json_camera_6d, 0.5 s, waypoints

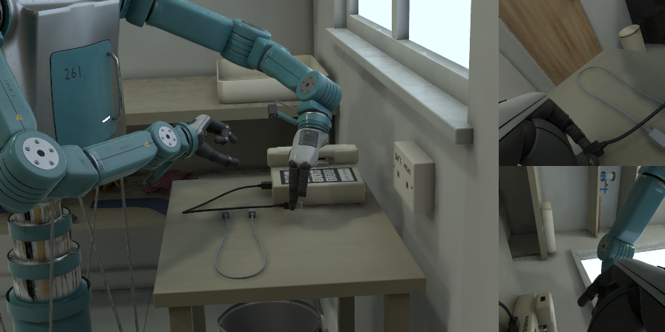R -33 -32 1569, 76 38 52, -7 -75 65, 28, tips 15 17 125, 15 77 125, 7 44 74. L 83 66 1492, -14 96 24, 9 -23 97, 0, tips 15 -36 124, 16 -59 125, 6 -44 72. Base. Camera 511, -4 -96 -27
{"right": {"position": [-0.033, -0.032, 1.569], "rotation": [-0.647, 0.531, 0.547, -0.069, -0.755, 0.652], "gripper": 0.028, "thumb": [0.015, 0.017, 0.125], "index": [0.015, 0.077, 0.125], "middle": [0.007, 0.044, 0.074]}, "left": {"position": [0.083, 0.066, 1.492], "rotation": [-0.985, -0.162, 0.056, 0.093, -0.229, 0.969], "gripper": 0.000, "thumb": [0.015, -0.036, 0.124], "index": [0.016, -0.059, 0.125], "middle": [0.006, -0.044, 0.072]}, "base": [0.000, 0.000, 0.000]}

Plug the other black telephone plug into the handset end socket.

{"right": {"position": [-0.043, -0.033, 1.551], "rotation": [-0.656, 0.426, 0.624, -0.083, -0.861, 0.501], "gripper": 0.028, "thumb": [0.015, 0.017, 0.125], "index": [0.015, 0.077, 0.125], "middle": [0.006, 0.043, 0.073]}, "left": {"position": [0.020, -0.003, 1.545], "rotation": [-0.990, -0.110, 0.090, 0.063, 0.225, 0.972], "gripper": 0.000, "thumb": [0.016, -0.047, 0.121], "index": [0.017, -0.049, 0.122], "middle": [0.006, -0.044, 0.067]}, "base": [0.000, 0.000, 0.000]}
